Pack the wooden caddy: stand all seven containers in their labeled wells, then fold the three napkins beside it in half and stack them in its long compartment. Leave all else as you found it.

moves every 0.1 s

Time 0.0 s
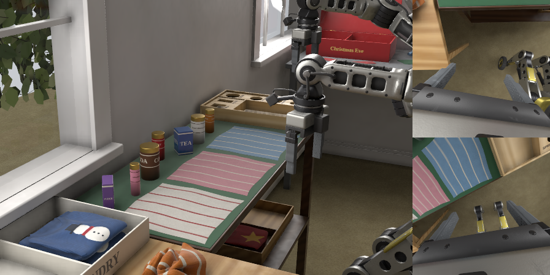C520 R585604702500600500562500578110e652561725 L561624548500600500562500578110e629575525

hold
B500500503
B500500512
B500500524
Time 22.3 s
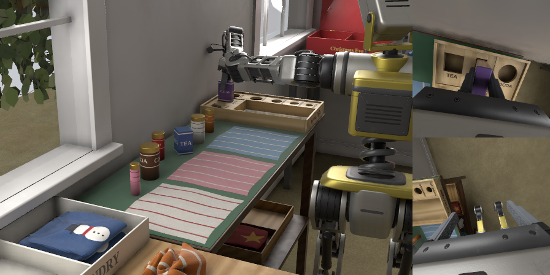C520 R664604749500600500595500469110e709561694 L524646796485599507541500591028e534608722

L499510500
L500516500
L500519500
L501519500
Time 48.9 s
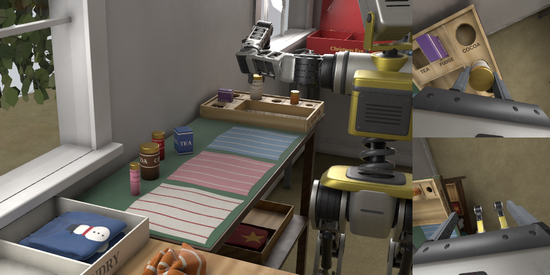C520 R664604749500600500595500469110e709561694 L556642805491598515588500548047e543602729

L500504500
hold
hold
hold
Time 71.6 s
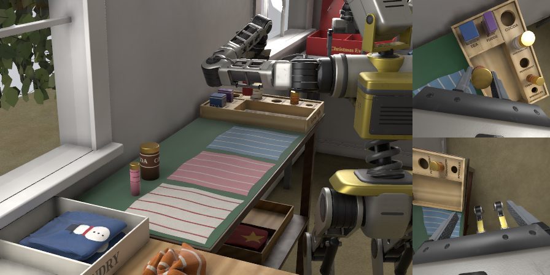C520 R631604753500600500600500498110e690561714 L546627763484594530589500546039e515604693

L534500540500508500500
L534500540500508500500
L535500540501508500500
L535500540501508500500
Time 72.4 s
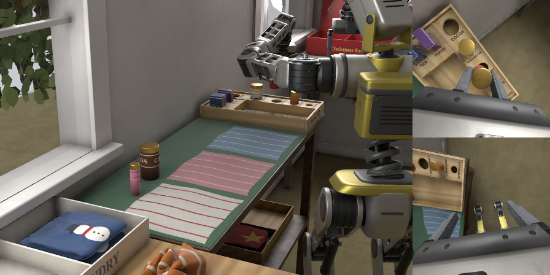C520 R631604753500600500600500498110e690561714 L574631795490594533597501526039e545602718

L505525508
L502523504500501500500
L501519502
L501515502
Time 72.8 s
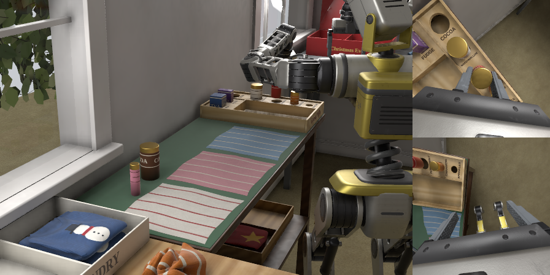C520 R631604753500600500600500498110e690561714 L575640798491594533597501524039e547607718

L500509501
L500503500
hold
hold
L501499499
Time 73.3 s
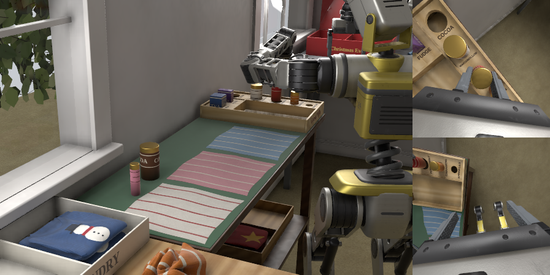C520 R631604753500600500600500498110e690562714 L576643798491594533597501524039e547608718

L502500497e497497499
L503500497500500499500
L502501498
L502502499
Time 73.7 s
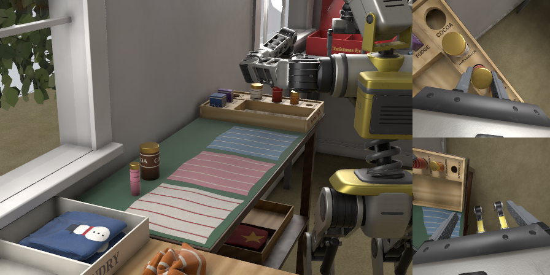C520 R631604753500600500600500498110e690561714 L577643797492594533597500524039e546608718

L500503500
L500503500
L500503500
L500502500
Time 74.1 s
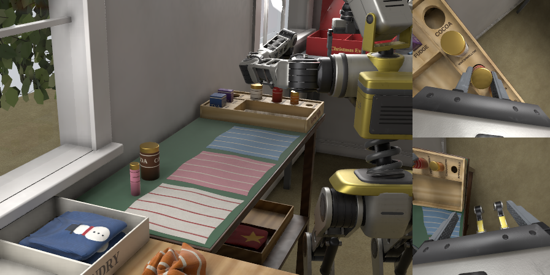C520 R631604753500600500600500498110e690561714 L577645797492594533597500524039e546608718

hold
hold
hold
L500504499
L500509499
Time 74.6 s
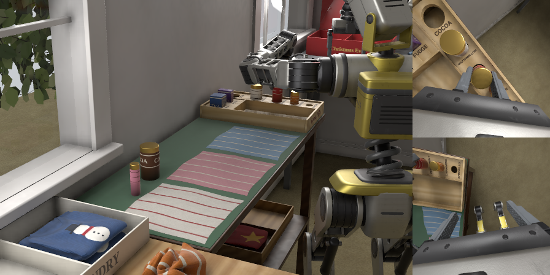C520 R631604753500600500600500498110e690561714 L576646797492594533597500524039e546609717

L500512500
L501512500
L501510500
L501509500
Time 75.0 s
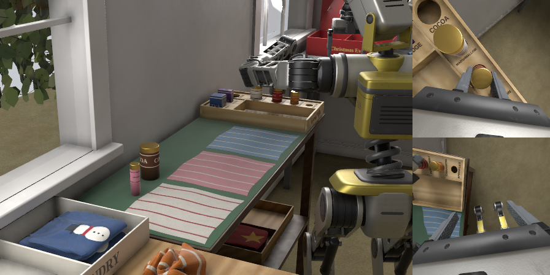C520 R631604753500600500600500498110e690561714 L576651797492594533597500524039e546611717

L501506500
hold
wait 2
L500500499500500500515
hold
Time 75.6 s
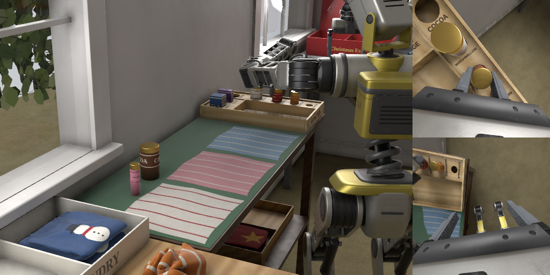C520 R631604753500600500600500498110e690561714 L577652797492594533597500524044e546612717

hold
L500500500500500500500
hold
hold
L500491497
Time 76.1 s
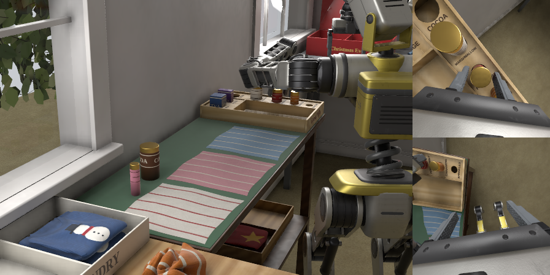C520 R631604753500600500600500498110e690561714 L577652796492594533597500524054e546612717

L501482494
L502473493
L500469493
L495465490500498500500
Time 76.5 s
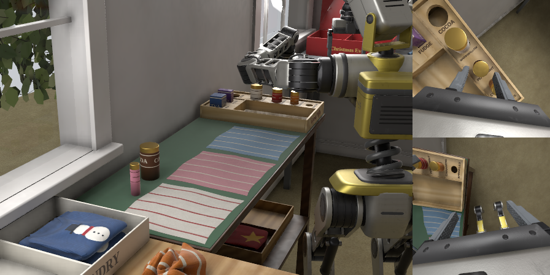C520 R631604753500600500600500498110e690561714 L577640793492594533597500524054e544608717

L487465485501495500503
L476477475501491500500
L466491466501488501500e465499478
L461498463501487501500
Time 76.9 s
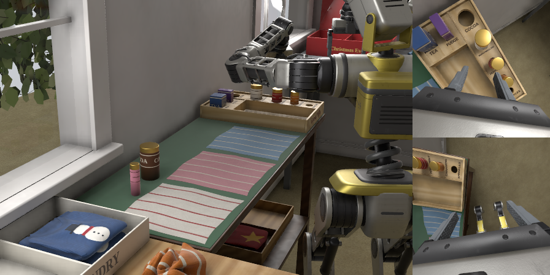C520 R631604753500600500600500498110e690561714 L565631781486593534593500538057e534605711

L461499462501486501504
L461499462501486501500
L461499462501486501500
L461499461501486501500
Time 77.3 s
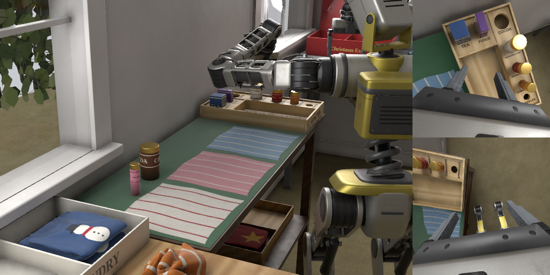C520 R631604753500600500600500498110e690561714 L548630765478592533583500556061e519606697

L461499461501487501505
L461499461501487501500
L461499462501486501500
L461499462501486501500
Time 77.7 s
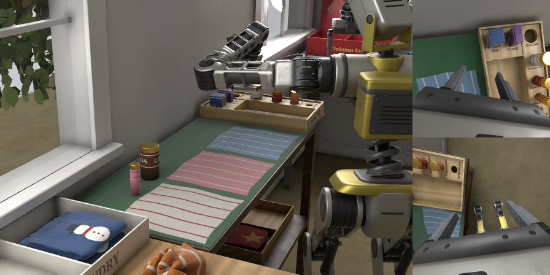C520 R631604753500600500600500498110e690561714 L531630748470591529569500572066e508604679

L461499461500486501504
L461498461500486501500
L462498462501487501500
L462498462501487502500
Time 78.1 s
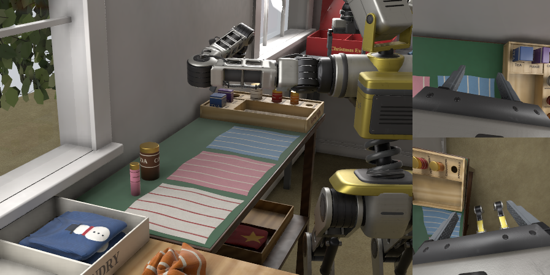C520 R631604753500600500600500498110e690561714 L514629731463590524553499585070e502596658

L462498461500486502504
L462498460500485501500e504480455
L463499459501485501500e507484454
L466499458501484502500
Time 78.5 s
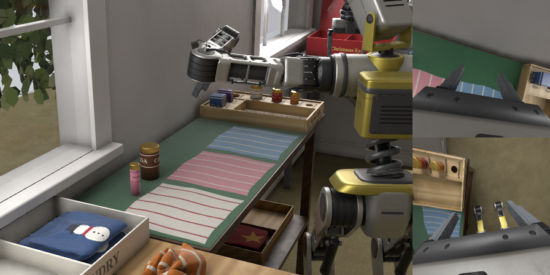C520 R631604753500600500600500498110e690561714 L498628713457589516533499594074e503587637

L469500456500483502503
L474501456500482502500
L478501456500482502500
L482501457500482501500
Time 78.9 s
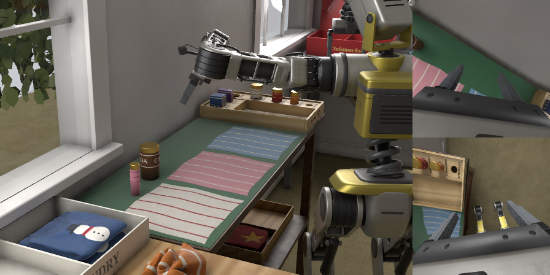C520 R631604753500600500600500498110e690561714 L487629694451587504506499600077e509581622

L485502459500482501500
L487502459499482501500
L487502459499481502503e513497480
L487502458499481502500
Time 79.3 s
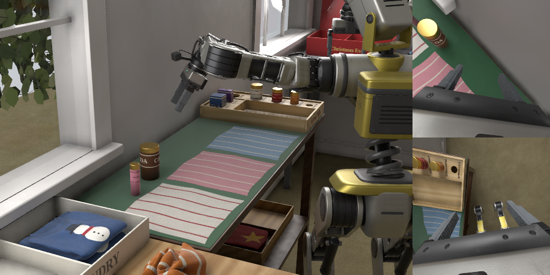C520 R631604753500600500600500498110e690561714 L481630676451586489478500598080e515578611

L486502459500482501500
L487502458500482501500
L487502458499482501500
L487502459499482501500
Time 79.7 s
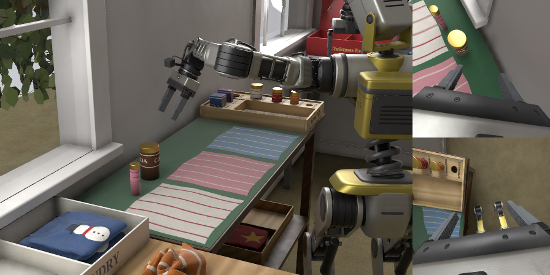C520 R631604753500600500600500498110e690561714 L475631658454586476453499588080e522576604

L487502459499481501500
L487502459499481501500e509501490
L488503460498482501500
L490511466499485501500
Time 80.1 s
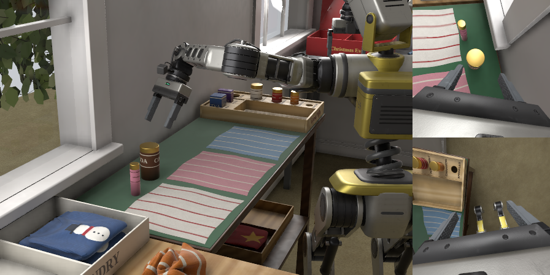C520 R631604753500600500600500498110e690561714 L469633639462584462429500570080e527576599

L492519474499489501500
L495521485499494501500
L499517495
L500509500
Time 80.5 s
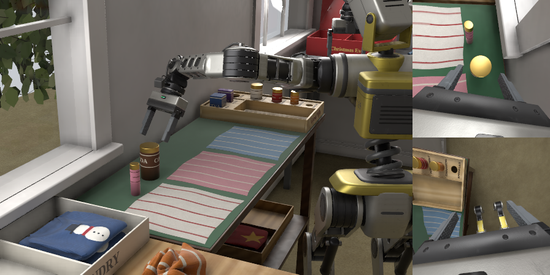C520 R631604753500600500600500498110e690561714 L468640634464584459425500566080e526577598

L500503501500500500500
hold
L500500500
L500501500
L498505497
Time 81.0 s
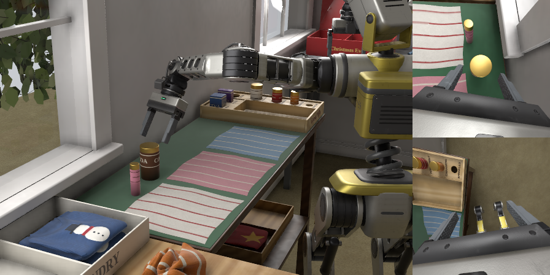C520 R631604753500600500600500498110e690561714 L467641634464584459425500566080e526578599

L496510494500500500495
L494513492
L494513493501500500494
L495513493
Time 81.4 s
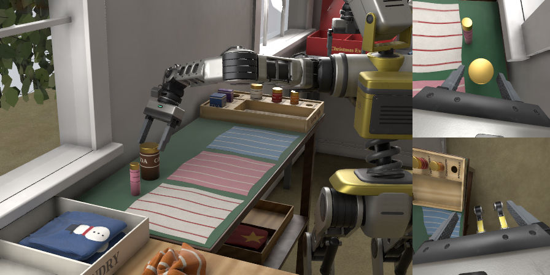C520 R631604753500600500600500498110e690561714 L465646631464584460425499566073e526579598

L495512493
L496511495
L496509496
hold
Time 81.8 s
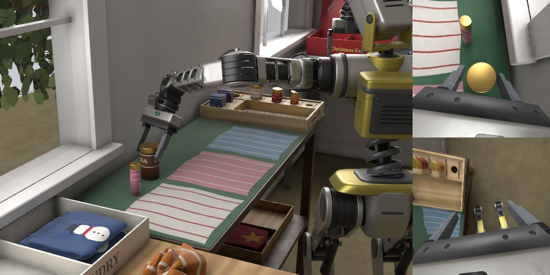C520 R631604753500600500600500498110e690561714 L463651629464584459425499566073e526581598

L500501500500500500497
hold
L500500500500500500494
hold
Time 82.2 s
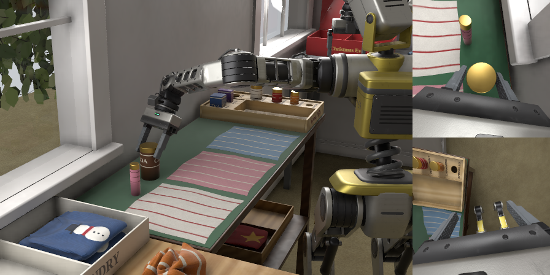C520 R631604753500600500600500498110e690561714 L463651629464584460425499566064e526581598

L500500500500500500494
L500500500
L500500500500500500494
hold
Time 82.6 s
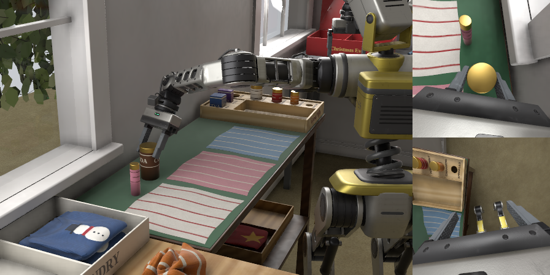C520 R631604753500600500600500498110e690561714 L463651629464584460425499566056e526581598

L500500500500500500494
hold
L500500500500500500494
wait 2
L500491500
L500481500
L500470501499500500500e504492499
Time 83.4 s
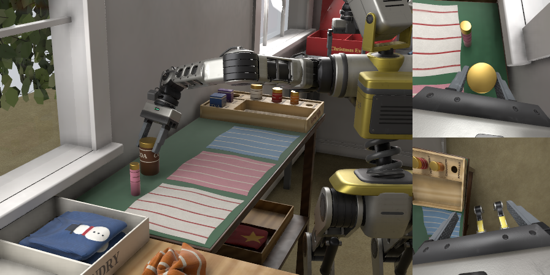C520 R631604753500600500600500498110e690561714 L463645629464584460425500566055e526579598

L501464503499501499500e505492498
L503464512499505500500
L506469523500510500500
L509480533500515500500
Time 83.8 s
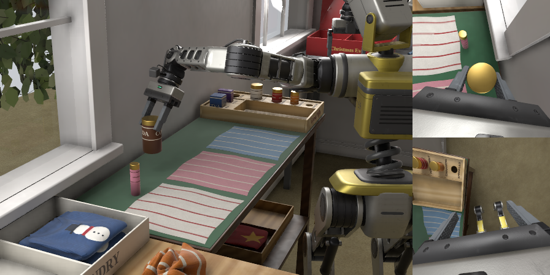C520 R631604753500600500600500498110e690561714 L465631636460584463432500574055e528575598

L511490538500517500500
L512494541500518500500
L512495542500518500500
L512495541500518500500
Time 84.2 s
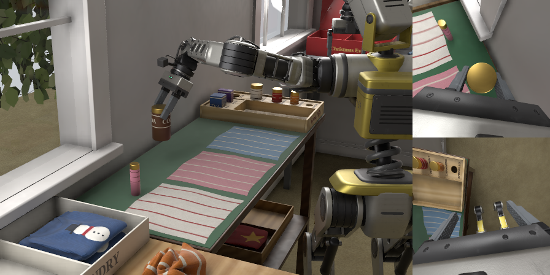C520 R631604753500600500600500498110e690561714 L470628654452584475455501589055e525574601

L512495541500518500500
L512496541500518500500
L512496541500519500500e487506513
L512495542501518500500
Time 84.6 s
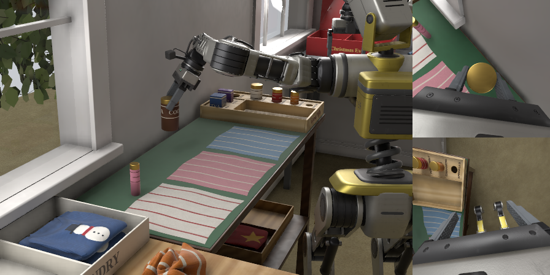C520 R631604753500600500600500498110e690561714 L476627672447584489481501598055e520575607

L513494543501518500500
L514495544500518500500
L515496546500518500500
L517496548500518500500
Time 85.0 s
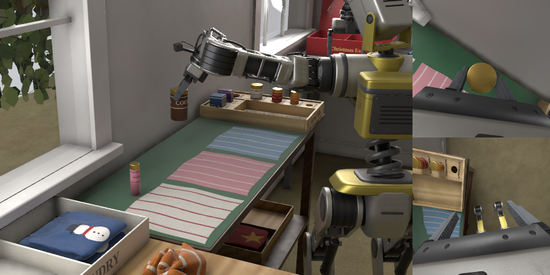C520 R631604753500600500600500498110e690561714 L482625692446584504508500600055e513577616

L518496550500518500500
L518496551500518500500
L518497551500517500500e484516539
L519498551501515500500e485521540
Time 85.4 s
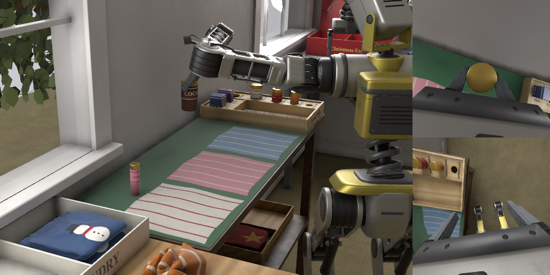C520 R631604753500600500600500498110e690561714 L490623714449584518534501594055e506582632

L520498551501515500500
L520498551500514500500
L520499550500513500500
L520499550501512500500
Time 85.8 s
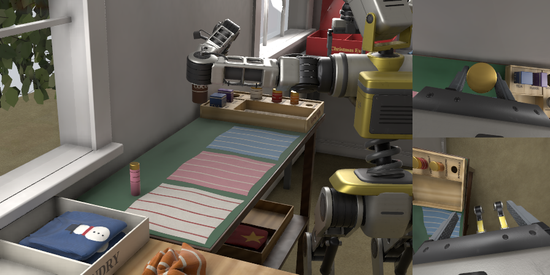C520 R631604753500600500600500498110e690561714 L499623737454584528553500585055e502592652

L521498550501512500500
L521498550500512500500
L521499550500512500500
L521499550501512500500
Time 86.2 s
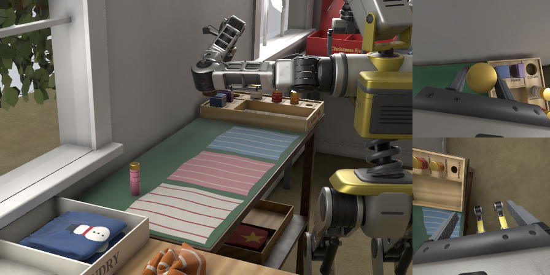C520 R631604753500600500600500498110e690561714 L508622759460585536567500574055e506603674

L521499550501512500500
L521499550501512500500
L521499550501512501500e522500537
L521499550501512501500
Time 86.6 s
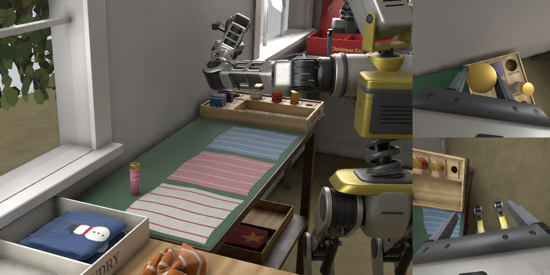C520 R631604753500600500600500498110e690561714 L518622781467584542579500561055e515606692

L521498550501512500500
L521499550501512500500
L521498550501512500500
L520498548501512500500
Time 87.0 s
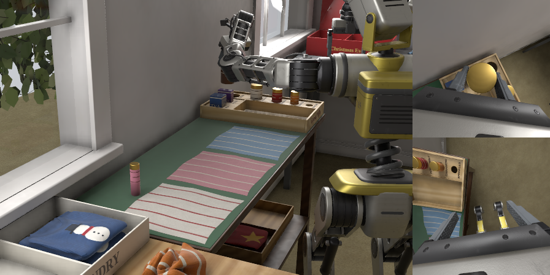C520 R631604753500600500600500498110e690561714 L527622802476585548589500545055e529603708

L519499546501511500500
L515507537501509500500
L510515526501506501500
L503520515501503500500
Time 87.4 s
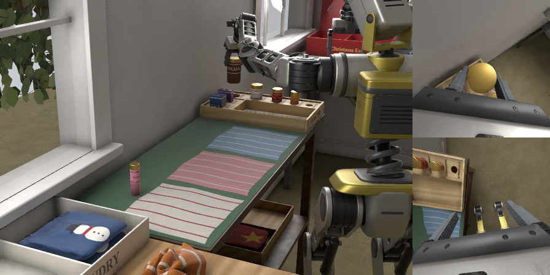C520 R631604753500600500600500498110e690561714 L533627817481584550594500534055e545598718

L500521506
L498522501
L498521500
L499519500
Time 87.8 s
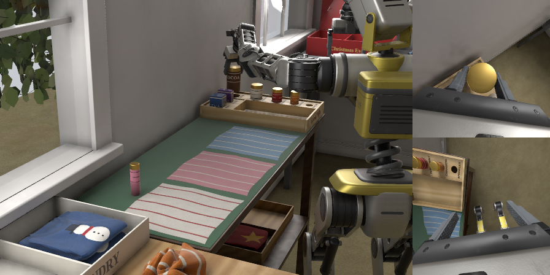C520 R631604753500600500600500498110e690561714 L533636817482584551594500534055e546602718

L499516500
L499509500
hold
hold
hold
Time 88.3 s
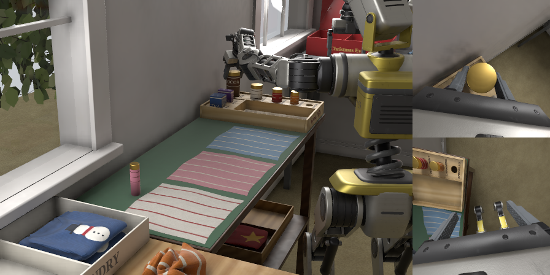C520 R631604753500600500600500498110e690561714 L533640817482584551594499534055e546604718

hold
L501500500500500501500
L501501499
L500502499
L499502500
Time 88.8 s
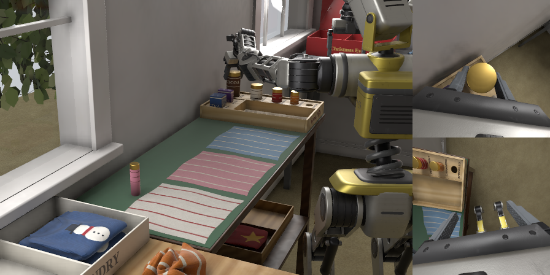C520 R631604753500600500600500498110e690561714 L533640817481584551594500534055e546605718

L500503500
L501503500
hold
hold
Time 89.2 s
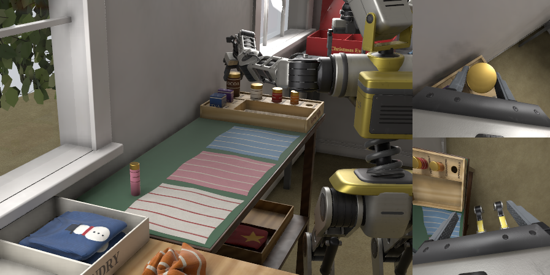C520 R631604753500600500600500498110e690561714 L533642817481584551594500534055e546606718

hold
L500505500
L500510500
L500512500
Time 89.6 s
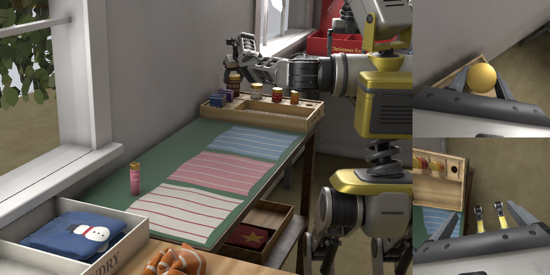C520 R631604753500600500600500498110e690561714 L533645817481584551594500534055e546607718

L500510500
L500510500
L500510499
L500506499
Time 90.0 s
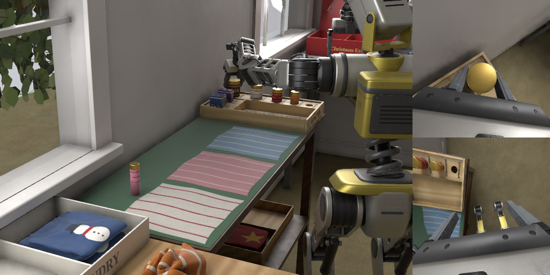C520 R631604753500600500600500498110e690561714 L533649817481584551594500534055e546609717

L499501500500499500500
hold
hold
L500500500500500500515
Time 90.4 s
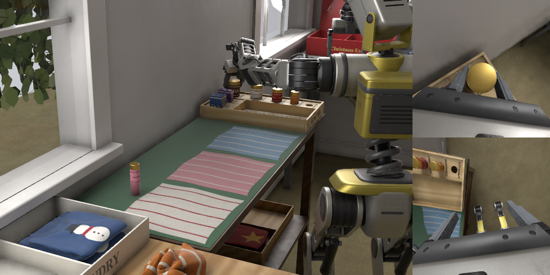C520 R631604753500600500600500498110e690561714 L533649817481584551594500535055e546609718

hold
hold
hold
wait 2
L502493495
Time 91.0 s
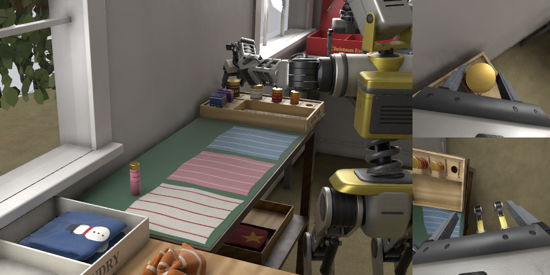C520 R631604753500600500600500498110e690561714 L533649817481584551594500535070e546609718

L503484491e484498494
L503476489
L503471488
L498468483499498499500
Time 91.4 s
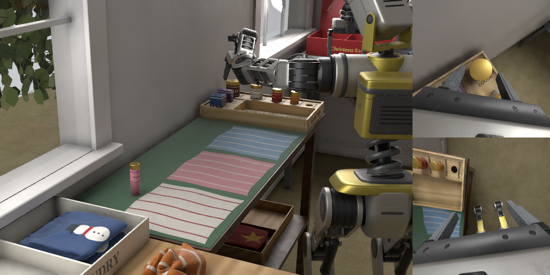C520 R631604753500600500600500498110e690561714 L534638812481584551594500535070e539608714

L490470475498496499496
L483482464498493499500
L478494456498491499496
L476499452497490498500
